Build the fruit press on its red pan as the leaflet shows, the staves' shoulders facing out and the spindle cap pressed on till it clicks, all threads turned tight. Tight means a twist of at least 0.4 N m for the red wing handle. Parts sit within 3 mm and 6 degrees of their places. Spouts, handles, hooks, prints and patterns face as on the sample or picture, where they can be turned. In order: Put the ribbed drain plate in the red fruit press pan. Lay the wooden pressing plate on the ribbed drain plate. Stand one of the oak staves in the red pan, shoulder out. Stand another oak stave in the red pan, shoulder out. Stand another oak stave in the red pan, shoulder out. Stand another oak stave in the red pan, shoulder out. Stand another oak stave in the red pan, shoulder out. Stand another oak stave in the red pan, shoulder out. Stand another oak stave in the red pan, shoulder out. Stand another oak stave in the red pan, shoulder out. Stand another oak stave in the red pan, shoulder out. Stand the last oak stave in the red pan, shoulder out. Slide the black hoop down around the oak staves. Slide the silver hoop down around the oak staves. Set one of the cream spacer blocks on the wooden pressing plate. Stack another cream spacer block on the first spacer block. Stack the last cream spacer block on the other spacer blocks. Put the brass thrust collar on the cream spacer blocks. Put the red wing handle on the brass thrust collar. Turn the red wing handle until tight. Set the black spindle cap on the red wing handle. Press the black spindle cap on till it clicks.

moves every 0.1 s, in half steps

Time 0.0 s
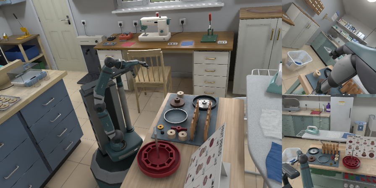C532 R475669596546588513587452516096t515488623i521606624m504606625e390717573

hold
R500498500
R500494500e500494500
R500486500e499486499
R500480500e497478500
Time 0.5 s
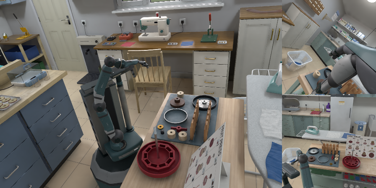C532 R475667596546588513587452516096t515488623i521606624m504606625e390716573

R500474500e497474500
R500468500e499468499
R500460500e500462500
R500456500e504458501
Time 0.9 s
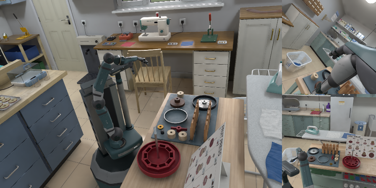C532 R475660596546588513587452516096t515488623i521606624m504606625e390709573

R500450500e511456503
R500448500e516454504
R500452500e510456501
R500458500e500458500
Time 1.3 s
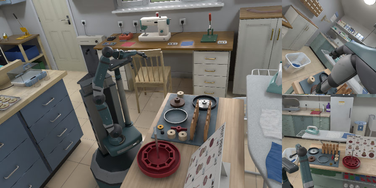C532 R475649596546588513587452516096t515488623i521606624m504606625e393699574

R500460500e496460499
R500460500e497458500
R500458500e500458500
R500458500e500458500
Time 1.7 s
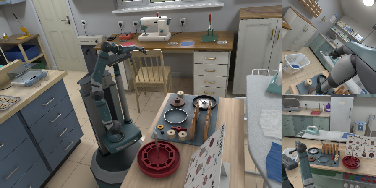C532 R475640596546588513587452516096t515488623i521606624m504606625e393691574

R500460500e497458500
R500458500e500458500
R500458500e497458500
R500458500e500458500
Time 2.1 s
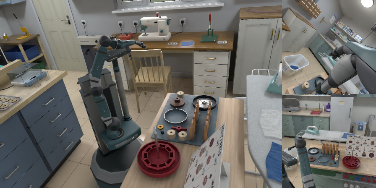C532 R475631596546588513587453516096t515488623i521606624m504606625e393681574

R499458499e500458500
R500460500e499460499
R500460500e497460500
R500460500e497460500
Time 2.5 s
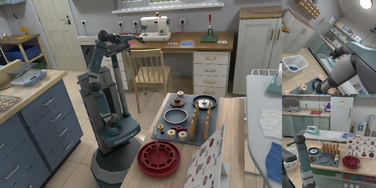C532 R475624596546588513587452516096t515488623i521606624m504606625e393673574

R500456500e503458500
R500456500e501458501
R500460500e497458500
R499460499e496460499
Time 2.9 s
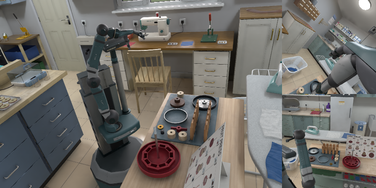C532 R475613596546588513587453516096t515488623i521606624m504606625e393663574

R500456500e501458501
R500458500e500458500
R500462500e496460499
R500458500e500460500
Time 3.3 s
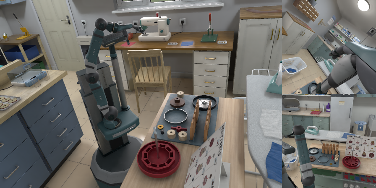C532 R475605596546588513587452516096t515488623i521606624m504606625e392655574

R500456500e504458501
R500458500e500458500
R500460500e497458500
R500458500e497458500
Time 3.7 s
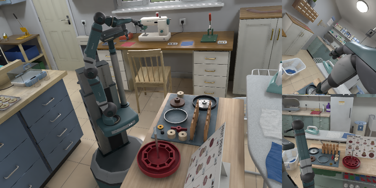C532 R475595596546588513587452516096t515488623i521606624m504606625e393645574

R500458500e497458500
R499458499e500458500
R500456500e503458500
R500458500e500458500
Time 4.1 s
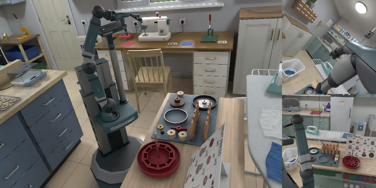C532 R475586596546588513587452516096t515488623i521606624m504606625e393636574

R500460500e496458499
R499458499e497458500
R500458500e500458500
R500458500e500460500
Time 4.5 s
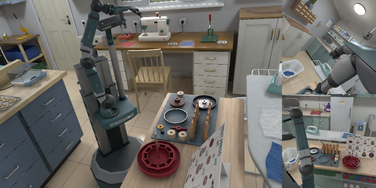C532 R475577596546588513587452516096t515488623i521606624m504606625e392627574

R500462500e494460500
R500468500e486462497
R500474500e483468497
R500480500e492476497
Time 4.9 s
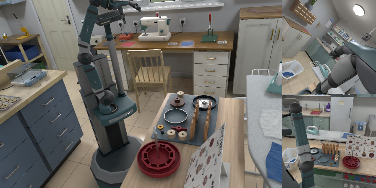C532 R475570596546588513587452516096t515488623i521606624m504606625e390619573

R500488500e499488499
R500494500e503496500
hold
hold
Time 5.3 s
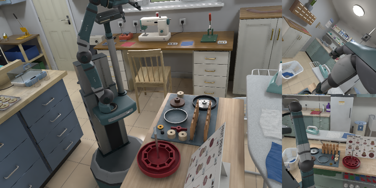C532 R475569596546588513587452516096t515488623i521606624m504606625e390617573

hold
B502500503
B507500515
B515500532
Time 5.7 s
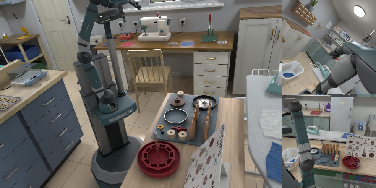C532 R475569597546588514586452518096t515488623i521606624m504606625e391618572

R501500499 B524501548
B530502559
B533502566
B533502566
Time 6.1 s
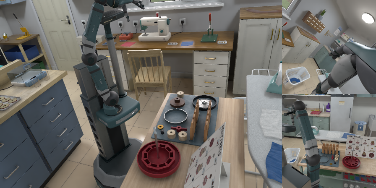C532 R481569600542588522581452533096t515488623i521606624m504606625e401618561

B531502563
B528502555
B521501541
B513501525
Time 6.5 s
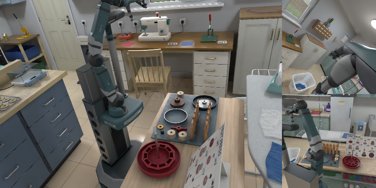C532 R485569603538588528576453545096t515488623i521606624m504606625e413618553

hold
hold
hold
hold
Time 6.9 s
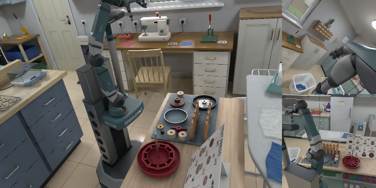C532 R485569604538588528575452546096t515488623i521606624m504606625e414618552

hold
Rm500497500
Ri498500500m500480498
Ri496500500m500453483
Ri495500500m502444459
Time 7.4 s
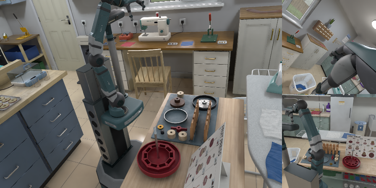C532 R485569604538588528575452546091t515488623i519605624m504582622e414618552

Rm502461454
Ri498500500m502485467
hold
hold
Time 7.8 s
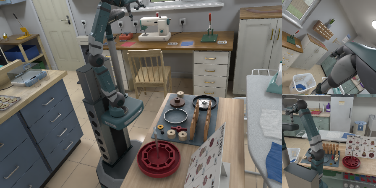C532 R485569604538588528575452546072t515488623i516605624m506544575e414617552

R514516497506510511500t500502501i499498501
R520522497507514516500t500512501i499489501
R513514499i500488501
Rt500512501i500488500
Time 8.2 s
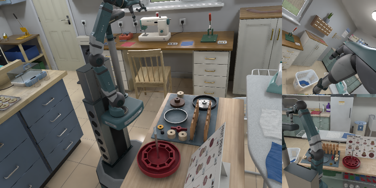C532 R487572604534590529581457540055t515499626i515593625m506544575e414617553

Rt500507499i500489500
Rt500506499i500487500
Rt500509499i500488500
Rt500511500i500489500
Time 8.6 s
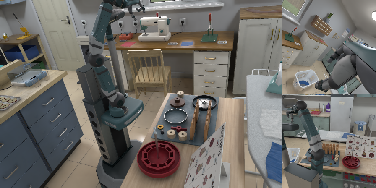C532 R487572604534589529581456540041t515506625i515580625m506544575e414617552

Rt500511500i500495500
Rt500501500i500499500
Rt500510499i501488498m500500498
Rt500503500i500498500m500499500
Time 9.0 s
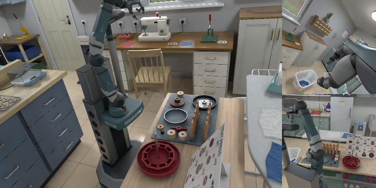C532 R487572604534589529581456540024t515517624i516570625m506544574e414617552

Rt500504500
Rt500501500m500500501
R511508497504508507500
R530520496511518517500i500501500
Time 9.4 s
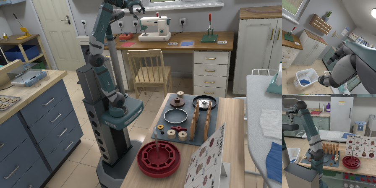C532 R489573603532590530584459535024t515520624i515573625m506543574e414617553

R554536492518532527500
R574552483525544537500
R582560472529554541500
R584564462532558541500
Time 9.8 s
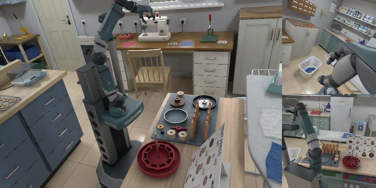C532 R504584600518590539598481498024t515520624i515574625m506543574e417617557

R582566452531562540500
R578568442531564537500
R572572434531566534500
R564574425530566533500
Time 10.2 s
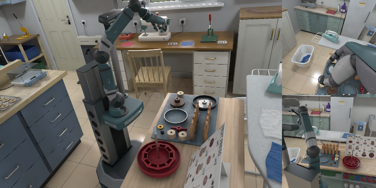C532 R519599589516584553587513452024t515520624i515574625m506543574e422616560

R556574420528566531500
R551576415528568528500
R544578408528570528500
R536580403527572527500
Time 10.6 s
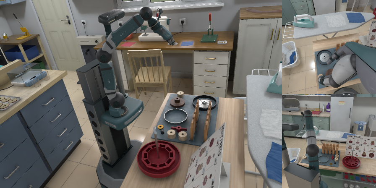C532 R530615573527576559548543423024t515520624i515574625m506543574e425616561

R527584400525572526500
R518586398524572524500
R508588397523572523500
R499590394521574521500
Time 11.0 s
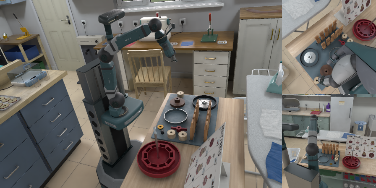C532 R534631556543572555503559420024t515520624i515574625m506543574e428616561

R491588397520572520500
R484586404517568520500
R482570422513554516500
R485550442508540511500
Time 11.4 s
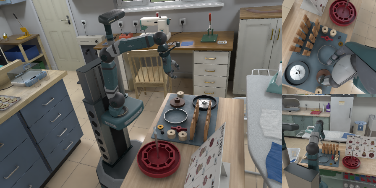C532 R532650535557573538456566439024t515520624i515574625m506543574e430616561

R489528466506524506500
R494512483
hold
hold
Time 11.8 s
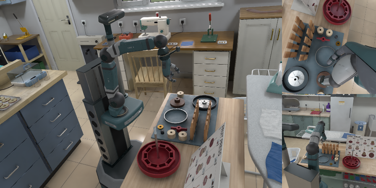C532 R531652532558573535450566444024t515520624i515574625m506543574e430616561

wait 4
Re499490501
Re499486501
Re496480501
Re496472501
Re496470501
Re496470501
Re496470501
Re496470501
Re496470501
Re496470501
Re496470501
Re496470501
Re496470501
Re496470501
Re496470501
Re496470501
R500502500e497482500
Re496470501
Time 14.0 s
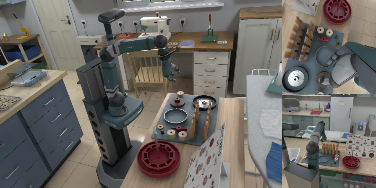C532 R531652532558573535451566444024t515520624i515574625m506543574e430615561

Re496478501
R500500500e499490501
hold
R501504501500498500500 B500500500
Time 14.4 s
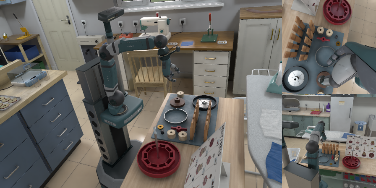C532 R531653532558573536451566444024t515520624i515574625m506543574e430612561

R514516503497488497500
R530530507493476493500
R548550514487460487500
R562566520483448483500
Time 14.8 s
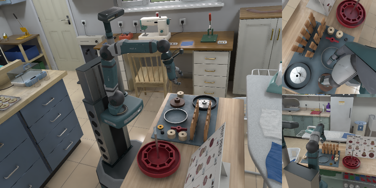C532 R539661535554572543469565430024t515520624i515574625m506543574e431612560

R571576523477440480500
R573578526473438479500
R572578530470436479500
R572578533469438480500
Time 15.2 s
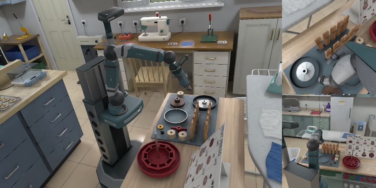C532 R552676540543574551509553416024t515520624i515574625m506543574e438613559

R568576531469442480500
R562574531469446480500
R556576531466448480500
R555578530466452480500
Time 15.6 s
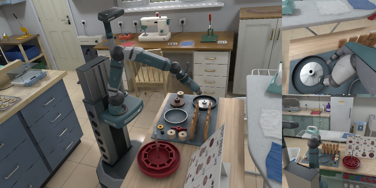C532 R567694547532582548554526420024t515520624i515574625m506543574e448615558

R555580530468454481500
R549578530466458483500
R538564524473466484500
R525542517482478490500
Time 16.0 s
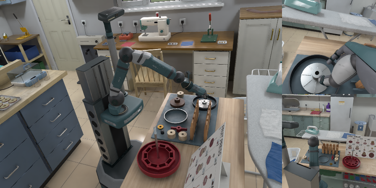C532 R576710552529588538576503435024t515520624i515574625m506543574e460619557

R513522507492488494500
R506506503497496497500
R500500500
hold
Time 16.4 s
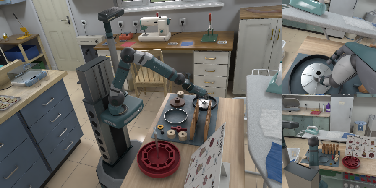C532 R577711553529588537578500438024t515520624i515574625m506543574e463620557

R501502501
R506514509500498500500
R511530514
R514536514500496500500
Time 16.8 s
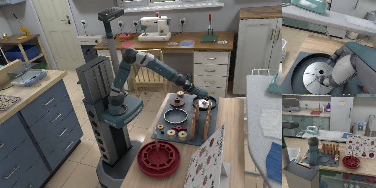C532 R578714555529588537579500439024t515520624i515574625m506543574e465621558

R511536514
R506528509
R503520503
R500512500
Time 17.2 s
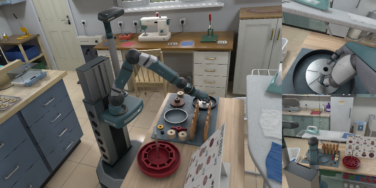C532 R580721556528588538580500440024t515520624i515574625m506543574e470623558

hold
hold
hold
Rt500505500i500495500
hold
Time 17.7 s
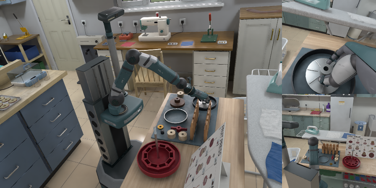C532 R580721556528588538580500440021t515522624i515572625m506543574e470623558

Ri500495500
Rt500503500i500495500
Rt500503500i500495500
Rt500503500i499500500
Rt500501500i500497499
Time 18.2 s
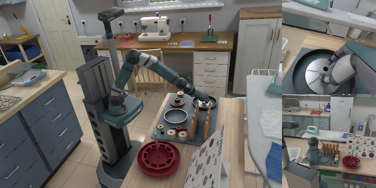C532 R580721556528588538580500440015t516526624i515567625m506544574e470623558

Rt500507498i501491497m500500498
Rt500513497i502485496m500500497
Rt501515496i502484496m500500497
Rm500500497
Rt501515496m500500497
Rm500500497
Rm500500497
hold
R500498500m500500497
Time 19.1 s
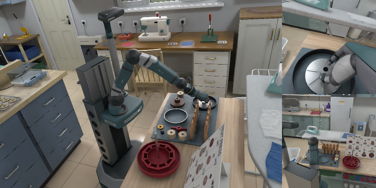C532 R580721556528588538580500440014t515526624i515565625m507544567e470623558

R500494500e500494500
R500486500m500500497e500486500
R500478500e500478500
R500472500e500472500
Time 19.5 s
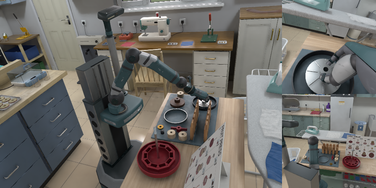C532 R580719556528588538580500440014t515526624i515566625m507544565e470621558

R500464500m500501498e497466500
R500458500e497462500
R500454500e496458501
R500448500e494456500
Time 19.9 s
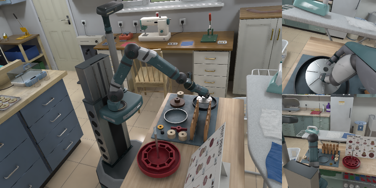C532 R580710556528588538580500440014t515526624i515566625m507545562e470613558

R497448500e494456500
R497452500e496456501
R500458500e500458500
R500460500e501460499
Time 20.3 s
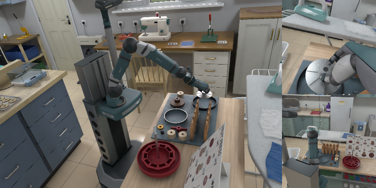C532 R580700556528588538580500440014t515526624i515566625m507545562e469603558

R500458500e500458500
R500456500e500458500
R500456500e500458500
R500458500e500458500
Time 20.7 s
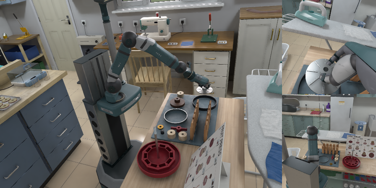C532 R580691556528588538580500440014t515526624i515566625m507545562e469594558

R499456499e500458500
R499458499e500458500
R499456501e499458501
R499456501e499458501
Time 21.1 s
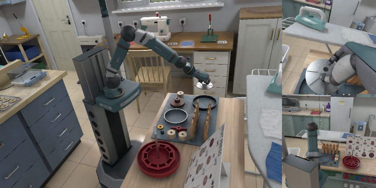C532 R580682556528588538580500440014t515526624i515566625m507545562e469585558

R500456500e500458500
R499456499e500458500
R500456500e500458500
R500456500e500458500
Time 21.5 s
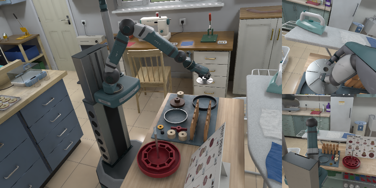C532 R580673556528588538580500440014t515526624i515566625m507545562e469576558

R500458500e500458500
R499456499e497458500
R497460500e500460500
R499458501e500460500
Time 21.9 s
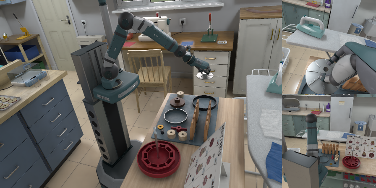C532 R580664556528588538580500440014t515526624i515566625m507545562e469567558

R500458500e500458500
R500454500e499456501
R499456499e500458500
R500456500e499458501
